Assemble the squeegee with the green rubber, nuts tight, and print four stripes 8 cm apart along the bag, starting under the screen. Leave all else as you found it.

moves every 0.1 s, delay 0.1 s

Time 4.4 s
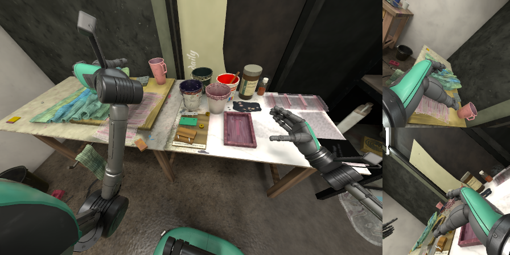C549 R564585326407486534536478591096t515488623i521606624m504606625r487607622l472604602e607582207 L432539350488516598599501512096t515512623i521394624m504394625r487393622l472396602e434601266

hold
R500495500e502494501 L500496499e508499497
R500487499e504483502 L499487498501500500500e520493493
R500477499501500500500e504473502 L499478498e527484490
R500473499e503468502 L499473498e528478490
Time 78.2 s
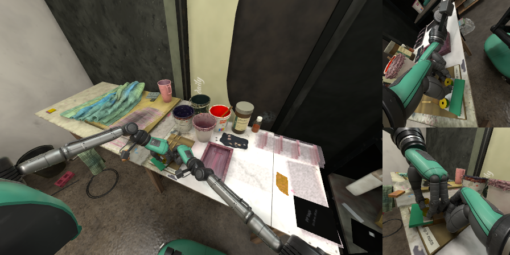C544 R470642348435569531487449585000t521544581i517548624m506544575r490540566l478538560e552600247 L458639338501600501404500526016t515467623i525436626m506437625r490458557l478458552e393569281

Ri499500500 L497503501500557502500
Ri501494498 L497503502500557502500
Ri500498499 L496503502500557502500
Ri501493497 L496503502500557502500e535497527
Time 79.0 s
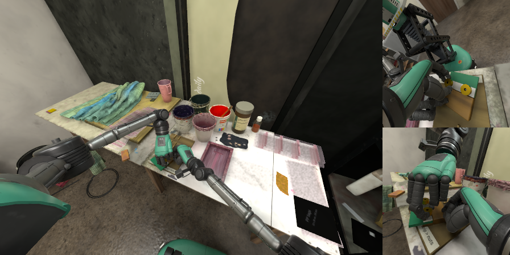C544 R470642348435569531487449585000t521544581i518547624m506544575r490540566l478538560e552600247 L458639338501600499493501600017t514469623i524437625m506437624r490457556l478458551e415572299

Ri501491496
Ri501489495
L497502502t502490497i498507498m500506498
L497501502500501501500t500499500i500501500m500501500
Ri502489495 L497498502500491501500t500501500i500499500m500499500
L497495501500469501500t500501500i500498500m500498500
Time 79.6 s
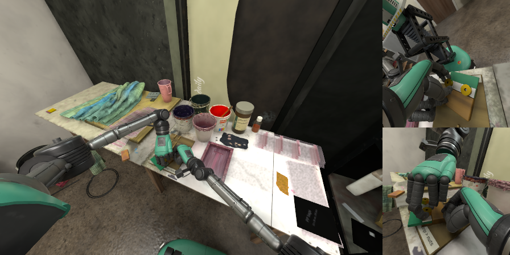C544 R470642348435569531487449585000t521544581i518545624m506544575r490540566l478538560e552600248 L458639338501600499495501600018t514470623i524437625m506437625r490457556l478458551e416572299

L497493501499451500500t501502500i500498500
L498493500499444499500t501503500i500498500m500499499
L499495500499442499500t500506500i500494500m500495499r500501502l500501501
L500498499499442499500m500495500r500500504l501502505e458487468
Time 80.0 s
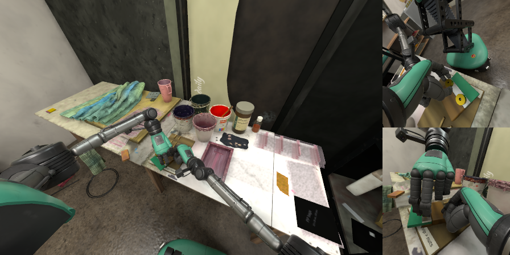C544 R470642348435569531487449585000t521544581i518544623m506544575r490540566l478538560e553600247 L458637338500600500433500574023t515472624i525434625m506434625r490457556l478458551e401571288

L500499499498442499500t500504501i499496500m501496501r500501504l501503505
L501498499498442499500r500503504l500501504
L501499499499446499500r500503504l500500503
L501499500500453499500m500499500r500501504l500500503
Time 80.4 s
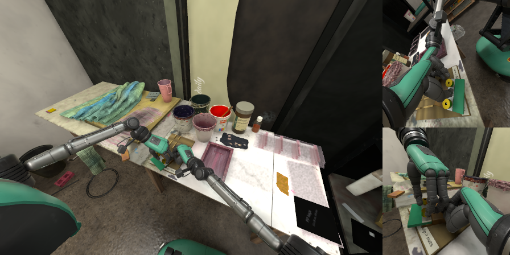C544 R470642348435569531487449585000t521544581i518544623m506544575r490540566l478538560e553600248 L457637337499600499401499511033t514477624i524429625m506429625r490458561l478460556e390565279

L502499500499459499500r500499504
L502499499499462499500r500500502
L502500499499465499500r500500502l501500501
Ri502491496 L503500499500466498500e496502490
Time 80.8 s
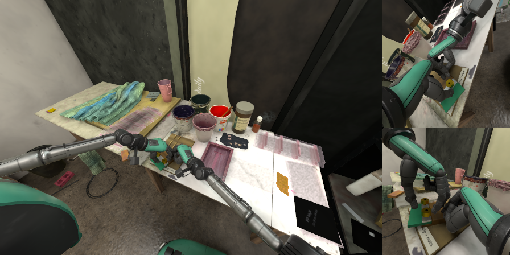C544 R470642348435569531487449585000t521544581i518544623m506544575r490540566l478538560e553600248 L458636337499600499416499446034t514477625i524429625m506428625r490460565l478460559e382555272

L503500501500464499500l501501501e500520485
L501500501499457500500
L499499503499449500500e514546483
Ri502492496 L499499505500444500500
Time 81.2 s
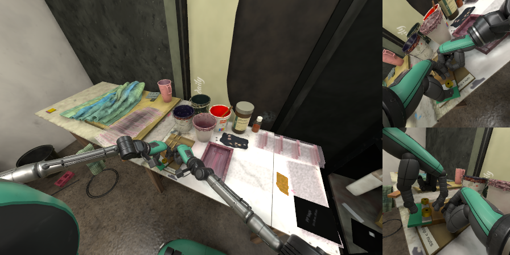C544 R470642348435569531487449585000t521544580i518544623m506544575r490540566l478538560e553600248 L459637337500600499450499414034t514477625i524429625m506428625r490460566l479461560e382562268

Ri501493496 L499500505499442500500
L499501504499442500500
L500502503498442501500e556551506
Ri501492497 L500504502498442501500
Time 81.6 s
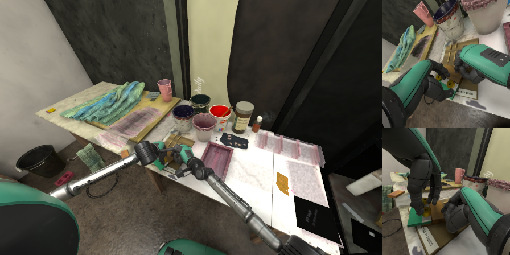C544 R470642348435569531487449585000t521544581i518544623m506544575r490540566l478538560e552600248 L458636338501600500538500407034t514477625i524429625m506428625r490460566l479461560e402591264

L501505502498446501500
Ri502491496 L501505500498466501500
L501503500498487501500
hold
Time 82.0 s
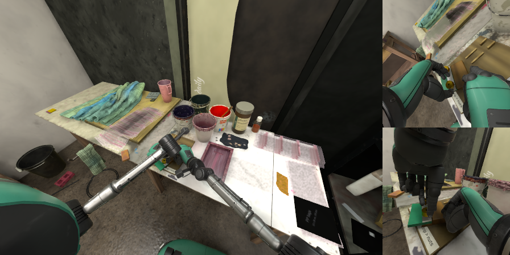C544 R470642348435569531487449585000t521544580i518543623m506544575r490540566l478538560e552600248 L458637338501600501583500444034t514477625i524429625m506428625r490460566l479461560e417599266

Ri501494497
L500500501500500500500
Ri501496498
L500502500500499500500t501494500i500505500m500506500
L501505499500498500500m500510500
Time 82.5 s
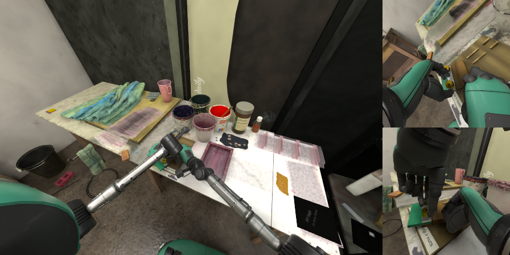C544 R470642348435569531487449585000t521544580i518544623m506544575r490540566l478538560e553600248 L459638338500600500584500446034t514477625i524429625m506428625r490460566l479461560e418599267

L501506499500500500500i500505500m500505500
L501504499500504500500t500495500i500505500m500505500
L500502499500517500500t500500499i500501500m500501500
L499501499500536500500t500494498i500503499m500504499r500500499l500500499e459481494
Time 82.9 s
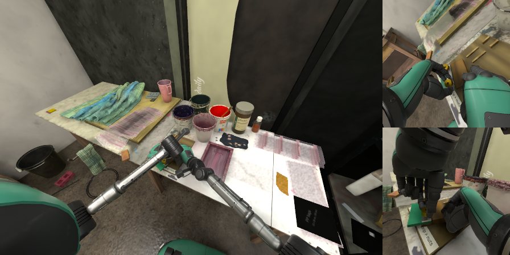C544 R470642348435569531487449585000t521544580i518544623m506544575r490540566l478538560e553600248 L459639337500600500582500443021t515471625i524435626m506435626r490460566l479461560e416599265

L500501499500550501500t501488496i499505498m500507497r500500497l500500497
Ri500494497 L500501498501556500500t501483494i499508497m499509496
L501501498501557500500t501482494i499509497m499509496r500500497l501500497e445448497
L501500497501556500500t501482494i499510497m499510496r500500497l501499497
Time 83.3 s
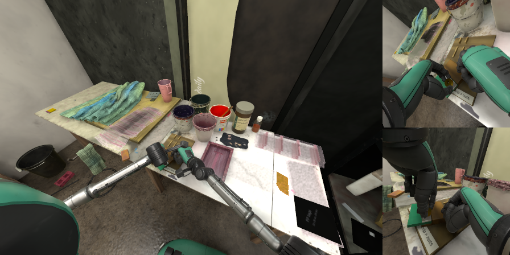C544 R470642348435569531487449585000t521544580i518544623m506544575r490540566l478538560e552600247 L458639337500600500525500403017t516468623i524435625m506437625r490460564l479461557e393583263

L501501497500556500500r500500497
L501501497500555499500r500500497l500500498
Ri501495497 L500501498500550499500i498511497r500500497l500500498e486453519
L499501499500541499500
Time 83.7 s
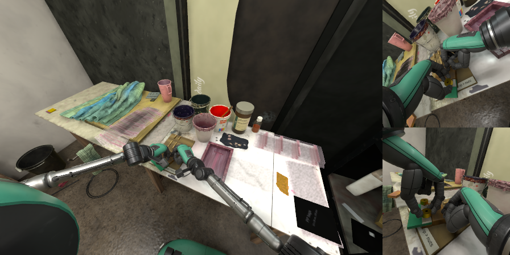C544 R470642348435569531487449585000t521544580i518542622m506544575r490540566l478538560e553600247 L458640337499600500449500414016t516467623i524435625m505436625r490460560l479461554e382561269

Ri501495498 L498501500500534499500m501512495r500499497l500499498e499480514
Ri501495498 L498501501500532500500
Ri501494497 L498502501500533501500
L498502501500535501500t501484494r499499499l500499499
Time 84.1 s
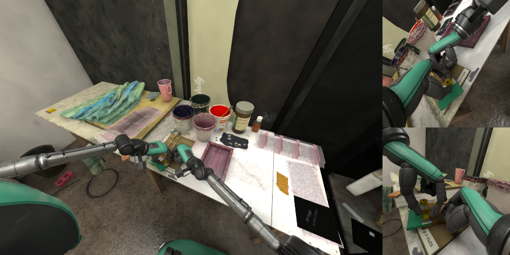C544 R470642348435569531487449585000t521544580i519542622m506544575r490540566l478538560e552600247 L458639337499600500414500450016t516467623i524435625m506436625r491459557l479460552e383557273

L498502501500537500500
L498502501500543500500
L497502502500551501500t500484495r500498499l500499499
Ri501493497 L498502502500556501500
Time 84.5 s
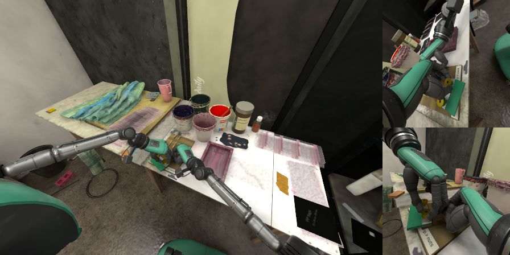C544 R470642348435569531487449585000t521544580i518542622m506544575r490540566l478538560e552600247 L458639337500600501400500505016t516467623i524435625m506436625r490459557l478459551e390566279

L498503502500557501500
Ri501492496 L498503503501557502500
Ri500491495 L498503503501557502500e540505532
Ri500491495 L498503503500557502500
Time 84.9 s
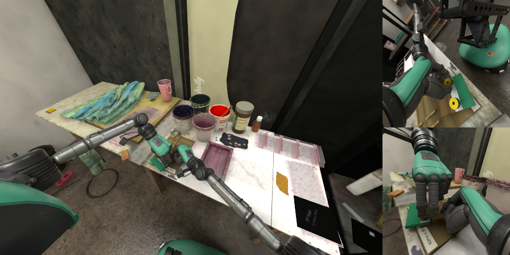C544 R470642348435569531487449585000t521544580i520542622m506544575r490540566l478538560e552600247 L458639337501600501435500576016t515467623i524436625m507436625r490457556l478458550e405572292

Ri502490495 L498503503500555502500
Ri503491496 L498503503500538502500
L498502503500517502500t503483494
Ri502492496
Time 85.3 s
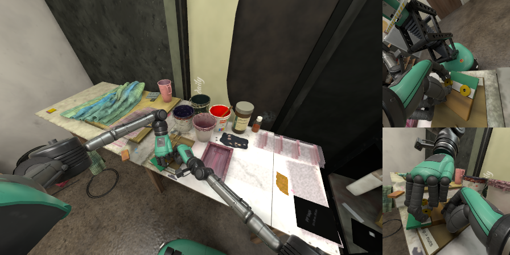C544 R470642348435569531487449585000t521544580i518541622m506544575r490540566l478538560e552600248 L458639338502600500490500600016t514468623i524437625m506436625r490457556l478458550e414572298

Ri502493496
Ri502493496
Ri501495497
Ri499499499 Lt505483494i498509497
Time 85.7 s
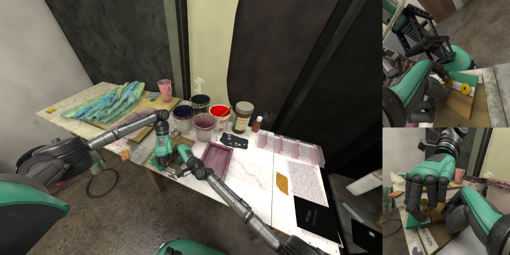C544 R470642348435569531487449585000t521544580i519539621m506544575r490540566l478538560e552600248 L458639338501600500494500600016t514468623i524437625m507436625r490457556l478458550e415572299

Ri499500500
Lt503487496i499507498m499509497
L498501502500501501500t501495499i500502499m500503499
L498499502500498501500t499500500i500499500m500499500
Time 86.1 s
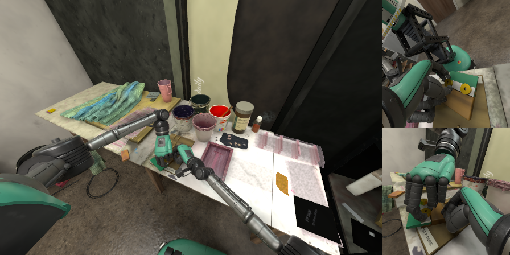C544 R470642348435569531487449585000t521544580i519540621m506544575r490540566l478538560e552600247 L458639338501600500494500600017t514468624i524436625m506436625r490457556l478458550e415572299

Ri499500500 L498496502500479500500t500501500i500499500m501498500
L498493501499457500500t500502500i500498500m500498500
Ri498501500 L498493500499445499500t500502500i500498500m500498500e464496478
Ri498502500 L499495500499443499500t500506500i500495500m500496499r500501501l500501501e460492473
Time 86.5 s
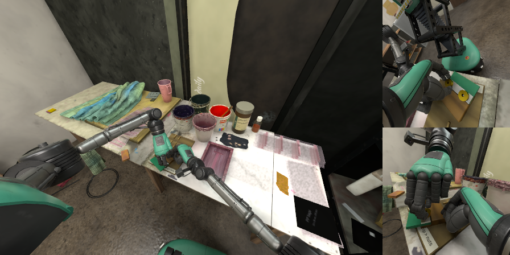C544 R470642348435569531487449585000t521544580i519540621m506544575r490540566l478538560e552600247 L457637338500600501447499585022t514470624i524434625m506433625r490457556l478458550e406571293

L499497500498442499500t501506500r500501502l501503503e459489469
Ri498502501 L500499499498442498500t501506500i500496500m500497500r500502506l500501504
Ri498501501 L500500499499442498500r500501504l501502504
L501499499499444498500r500501507l500501505
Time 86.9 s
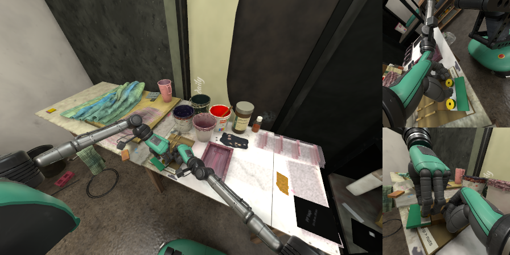C544 R470642348435569531487449585000t521544580i519540621m506544575r490540566l478538560e552600247 L457636337499600500402499519033t515477624i524429625m506429625r490459560l478460554e390565280

Ri498501500 L501499500499451499500
L502500500499458499500t500501501r500501504l500500503
Ri498501500 L502500500499462498500l501500502
L502500499499465498500r500500501
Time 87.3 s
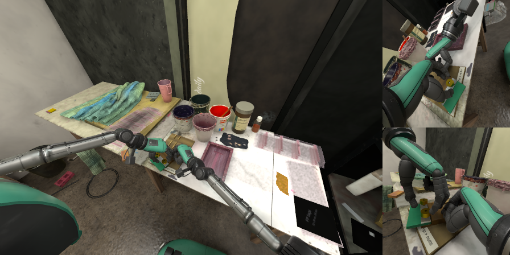C544 R470642348435569531487449585000t521544580i519541621m506544575r490540566l478538560e552600247 L457636337499600500410499456034t514478624i524429625m506429625r490460565l478461558e382555273

L502500499499467499500
L503500500499467499500e498509490
L502501502499462499500e501524485
L500502502498453500500
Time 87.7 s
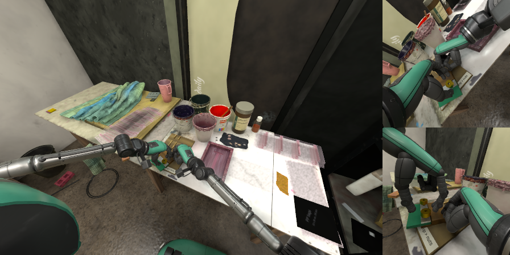C544 R470642348435569531487449585000t521544580i519541621m506544575r490540566l478538560e552600247 L458636336500600500436500423034t514478625i524429625m506429625r490460566l479461559e381555271

Ri499500500 L499500505499447500500
L499499506500443500500
L500500505500442500500
L500501504499442500500
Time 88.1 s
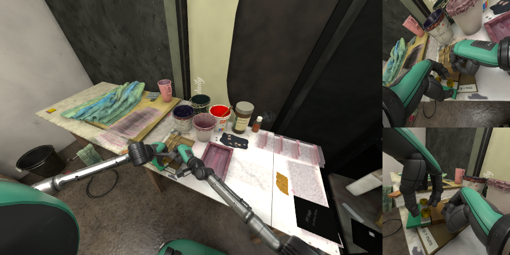C544 R470642348435569531487449585000t521544580i519540621m506544575r490540566l478538560e552600247 L459636337501600500506500400034t514478625i524429625m506429625r490460566l479461559e387573265

Ri499500500 L500503503498442500500
L500506503498443500500
Ri499499500 L501507502498453501500e552527512
L502504501498475501500
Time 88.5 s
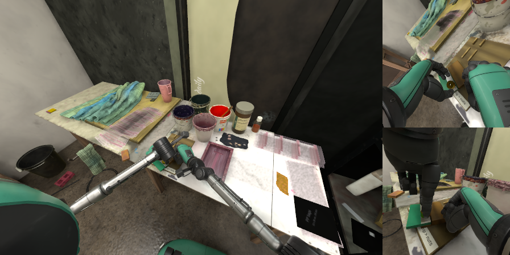C544 R470642348435569531487449585000t521544580i519540621m506544575r490540566l478538560e552600247 L459637338501600501576500436034t514478625i524429625m506429625r490460566l479461559e409595266

L501502501498492501500
hold
hold
L500501501
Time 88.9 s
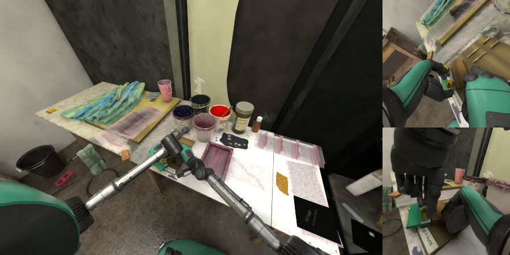C544 R470642348435569531487449585000t521544580i519540621m506544575r490540566l478538560e552600247 L459638338500600500585500447034t514478625i524429625m506429625r490460566l479461559e417598268

Ri499501500
L500502502
Ri498502500
Ri498503501
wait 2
Ri498502501 L499504501500499500500t501494500i500504501m500505500
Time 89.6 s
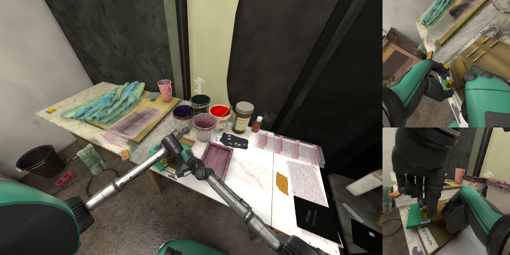C544 R470642348435569531487449585000t521544580i518541621m506544575r490540566l478538560e552600247 L459638338500600500585500447034t514478625i524429625m506429625r490460566l479461559e417598269

L499507500i500509501
Ri498501500 L499506499500502500500t500494500i500509500m500505500
L500503500500508500500t500495500m500505500
L499501500500526500500t500495500m500505500
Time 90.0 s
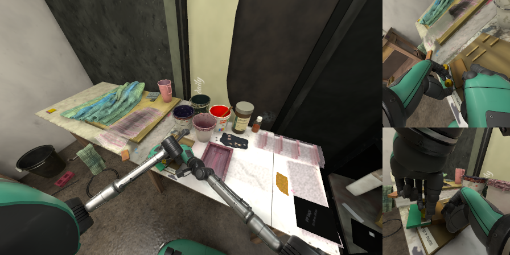C544 R470642348435569531487449585000t521544580i519541621m506544575r490540566l478538560e552600247 L459640337500600500582500443021t515472625i524437626m506435625r490460566l479461559e415598267

L500501500501545500500t500493498i499505499m500503499r500500499
Ri499500500 L499501498501554500500t501487496i499508498m500504498r500500497l500500498e442461492
L499501498501556500500t501484494i498510497m500505497l501500497
Ri499499500 L500501498500557500500t500484495m499506497r500500497
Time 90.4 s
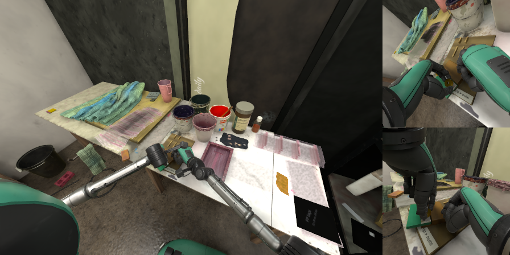C544 R470642348435569531487449585000t521544580i519541621m506544575r490540566l478538560e552600247 L458640337500600500526500404018t516469624i524437626m507436625r490460564l479461558e395584264

L500501497500557500500t500485495i498512496m499507497r500500497l501499497
Ri499499500 L499501497500555500500t501484494i498513495m499509496r500500497
L499502497500553500500t502483494i498514495m500510496r500500497l500500498e482448517
L499501498501545499500r500500497l500500498e491457519
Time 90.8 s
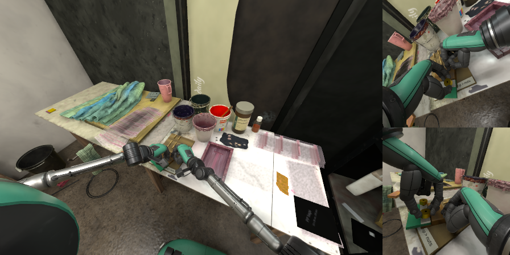C544 R470642348435569531487449585000t521544580i519539621m506544575r490540566l478538560e552600247 L458640336499600500449499414016t514467623i524437625m505435625r491460560l479460555e383562268

L498501499501536499500l500500498
Ri499501500 L497501500500532500500m500511495r500499497l500499498
L497501500500531500500
Ri499501500 L497501501500533500500
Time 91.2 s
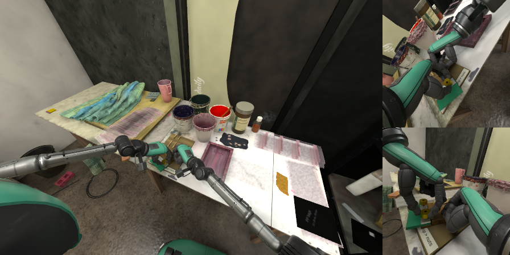C544 R470642348435569531487449585000t521544580i519540621m506544575r490540566l478538560e552600247 L458640337499600501418500443016t514467623i525437625m506435625r491459558l479460552e382556272

L497502501500534501500t504484494r499499499l500499499
L498501501500537501500
L498502502500544501500e519520518
L498502502500552501500t504484495r500498499l500499499
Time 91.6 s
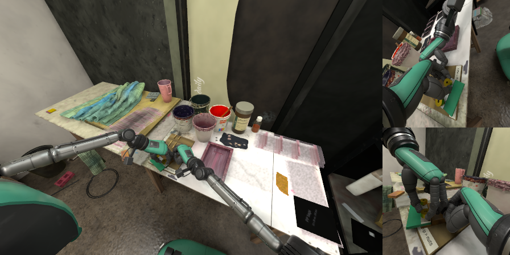C544 R470642348435569531487449585000t521544580i519540621m506544575r490540566l478538560e552600247 L457640337500600501400500500016t514467623i525437625m505435624r490458557l478459551e387563278

L498502502500556501500
Ri499499500 L498502503500557501500
L498502503500557501500
L499502503501557502500e538503532
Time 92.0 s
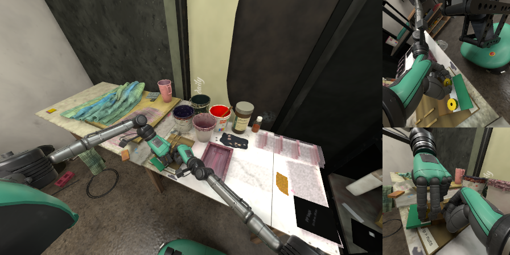C544 R470642348435569531487449585000t521544580i519540621m506544575r490540566l478538560e552600247 L457640337501600501424500565016t515468623i524437625m505436624r490457556l478458550e398570287

Ri500499499 L499503503501556502500
L499502503501552502500
Ri499499499 L499502503500534501500
hold
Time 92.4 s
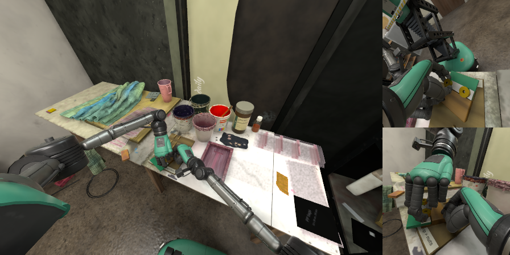C544 R470642348435569531487449585000t521544580i519541621m506544575r490540566l478538560e552600247 L458639338501600500492500600016t515468624i524438625m505436624r490457556l478458550e414570299

L498502502500502501500
Ri500498499
L499502502t503486496i498510497m500507498
Ri500497499 L499501502500501500500t501495499i499503499m500502499
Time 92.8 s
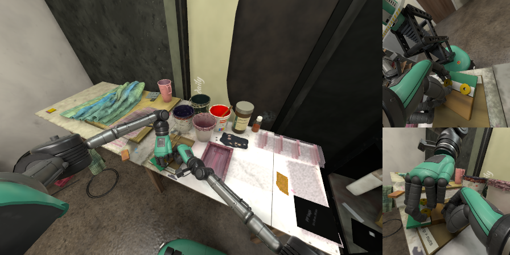C544 R470642348435569531487449585000t521544580i519541621m506544575r490540566l478538560e552600247 L458639338500600500495500600016t515468624i524438625m505436624r490457556l478458550e414570299

L499500502500498500500t500501500i500499500m500499500
L498496501500478500500t500501500i500499500m500499500
L498492501499456500500t501502500i500498500m500498500e472495485
L498492500499445499500t501502500i500498500m500498500e463493478
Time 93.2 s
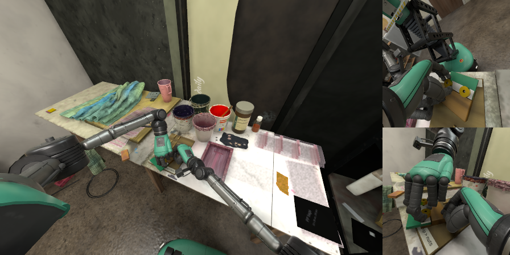C544 R470642348435569531487449585000t521544580i519539621m506544575r490540566l478538560e552600247 L457638337500600500466500594020t514470624i524436625m505433625r490457556l478458550e409570296

L499495500499442499500t500506500i500493500m500495500r500501501l500501501e460491472
Ri500499499 L500498499499442499500t500506500r500501502l501503503e459489468
L500498499499442498500m501497500r500502506l500501504
L501499499499442498500r500501504l501502504
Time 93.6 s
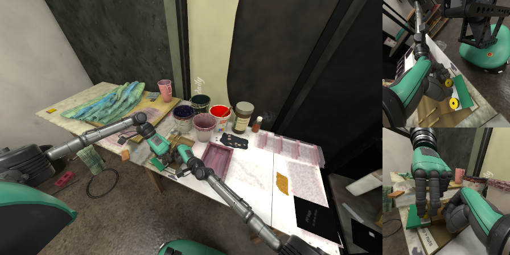C544 R470642348435569531487449585000t521544580i519540621m506544575r490540566l478538560e552600247 L457637337499600500409499540032t515476624i524430625m506429625r490458558l478460553e393565284

L501499500499443498500t500501500i499499500r500501507l500501505
L502499500499450498500r500501505
L502499499499458498500t500501500l500500503
L502500499499463498500
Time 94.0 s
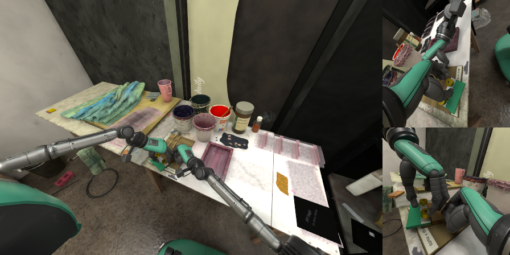C544 R470642348435569531487449585000t521544580i519540621m506544575r490540566l478538560e552600247 L457637337499600500405499470033t515477624i523429625m506429625r490460565l478461558e383556275

L502500499499466498500r500500501l501500502
Ri500498499 L502500499499468499500
Ri500497499 L502499500499469499500
L502500501499468499500e499510492
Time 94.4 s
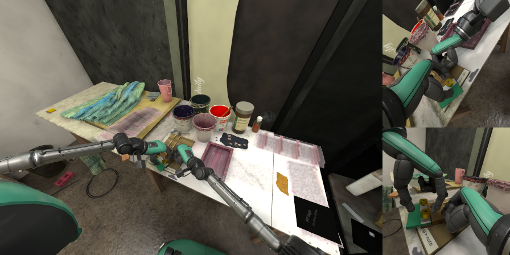C544 R470642348435569531487449585000t521544580i519540621m506544575r490540566l478538560e552600247 L458636336500600499429499430034t515477624i523429625m506429625r490460566l479461560e381552272

L501501501499462500500e502523489
L500501502499456500500
L500499504500450500500
Ri500498499 L500500505500445500500
